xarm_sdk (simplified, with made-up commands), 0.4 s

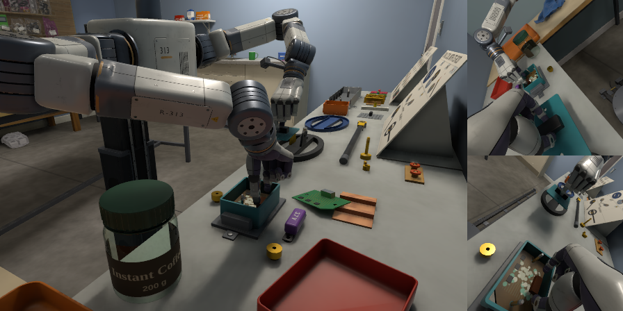R 496 -202 59, 0 0 -100, 0 100 0, 26, tips 15 18 124, 15 75 126, 6 43 74, -10 40 66, -21 39 60. L 429 79 123, 0 0 -100, 0 100 0, 9, tips 15 -30 124, 15 -63 125, 7 -45 62, -11 -43 56, -22 -41 51. Camera 708 -724 354, -44 82 -35, 88 47 -1
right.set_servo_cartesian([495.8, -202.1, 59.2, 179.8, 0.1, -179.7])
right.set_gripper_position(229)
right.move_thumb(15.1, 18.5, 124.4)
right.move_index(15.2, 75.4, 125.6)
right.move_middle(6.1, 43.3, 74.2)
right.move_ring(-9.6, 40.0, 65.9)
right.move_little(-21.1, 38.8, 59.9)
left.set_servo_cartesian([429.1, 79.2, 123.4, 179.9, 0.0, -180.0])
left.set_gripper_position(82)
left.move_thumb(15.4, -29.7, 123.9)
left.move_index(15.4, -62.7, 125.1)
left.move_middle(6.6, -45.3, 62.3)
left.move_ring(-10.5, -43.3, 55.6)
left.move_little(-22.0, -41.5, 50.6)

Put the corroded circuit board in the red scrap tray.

right.set_servo_cartesian([496.1, -202.4, 40.7, 179.9, 0.2, -179.9])
right.set_gripper_position(228)
right.move_index(15.2, 75.6, 125.6)
right.move_middle(6.0, 43.4, 74.4)
right.move_little(-20.9, 38.7, 60.0)
left.set_servo_cartesian([429.1, 79.3, 123.4, 179.9, 0.0, -180.0])
left.set_gripper_position(0)
left.move_thumb(16.2, -40.5, 120.9)
left.move_index(17.7, -51.3, 122.3)
left.move_ring(-10.3, -42.8, 55.7)
left.move_little(-21.5, -41.5, 50.5)
